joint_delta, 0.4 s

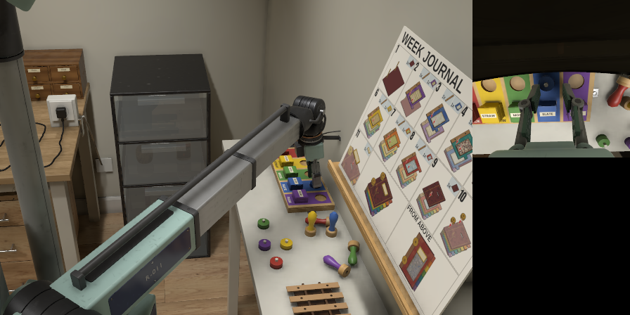R joints -63 93 197 200 -7 -87 48, 475 775 904, 17 5 -98, 27 -96 0, 41. Torso joints 588. Base. Camera 401 -551 1788, -10 84 -53, 99 14 3

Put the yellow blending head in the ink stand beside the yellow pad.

R512528451451501474485503 B500500500
